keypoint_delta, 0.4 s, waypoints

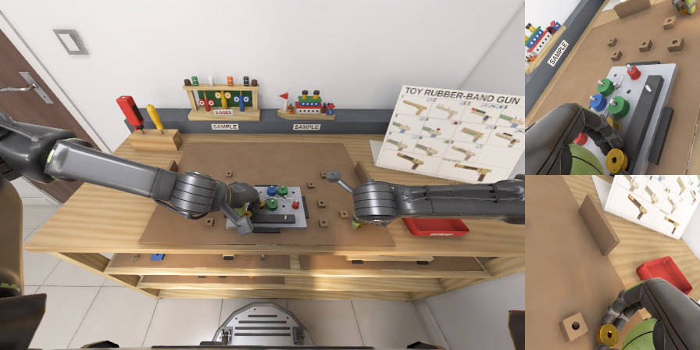R 285 467 258, 0 100 -1, 83 0 55, 21, tips 15 29 124, 24 64 125, 6 64 125, -10 43 56, -22 42 51. L -44 439 266, -1 100 1, -63 0 -77, 25, tips 15 -26 124, 24 -66 125, 6 -66 125, -10 -43 56, -22 -41 51. Base. Head 0 46. Camera 493, 0 72 69, 100 0 0

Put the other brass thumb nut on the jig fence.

R501499500512501508487501491t500510498i499496499m500495498r500500500l500500500 L500500501529500482472499518t500503500i500496500m500496500r500502503l500502503 B500500500 E498500
